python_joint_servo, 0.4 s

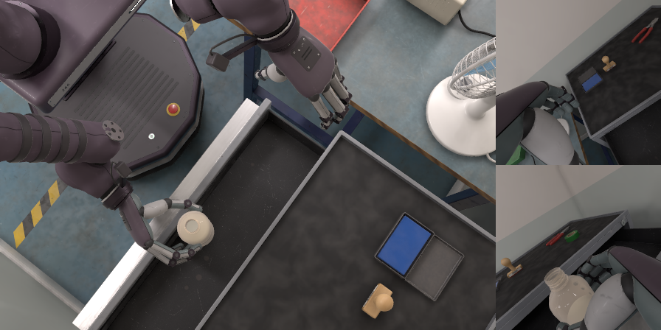R joints 24 27 22 136 12 -56 39, 612 -228 970, 74 52 -43, 58 -82 0, 59, tips 16 6 140, 21 78 141, 4 80 140, -13 79 136, -27 77 121. L joints -22 22 13 94 -52 52 55, 639 32 1195, 0 0 -100, -100 0 0, 114, tips 15 24 137, 21 -109 141, 4 -109 141, -13 -110 136, -28 -111 118. Torso joints 539. Camera 736 -239 2010, -11 16 -98, 80 59 1
right.servo_j([0.414, 0.472, 0.383, 2.367, 0.205, -0.971, 0.682])
right.gripper.move(0.059)
right.move_thumb(0.016, 0.006, 0.140)
right.move_index(0.021, 0.078, 0.141)
right.move_middle(0.004, 0.080, 0.140)
right.move_ring(-0.013, 0.079, 0.136)
right.move_little(-0.027, 0.077, 0.121)
left.servo_j([-0.388, 0.389, 0.221, 1.633, -0.911, 0.910, 0.962])
left.gripper.move(0.114)
left.move_thumb(0.015, 0.024, 0.137)
left.move_index(0.021, -0.109, 0.141)
left.move_middle(0.004, -0.109, 0.141)
left.move_ring(-0.013, -0.110, 0.136)
left.move_little(-0.028, -0.111, 0.118)
torso.move(0.539)

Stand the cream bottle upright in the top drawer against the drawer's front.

right.servo_j([0.415, 0.471, 0.383, 2.367, 0.205, -0.970, 0.683])
right.gripper.move(0.078)
right.move_thumb(0.015, -0.005, 0.140)
right.move_index(0.021, 0.088, 0.141)
right.move_middle(0.004, 0.088, 0.140)
right.move_ring(-0.013, 0.089, 0.136)
right.move_little(-0.027, 0.090, 0.121)
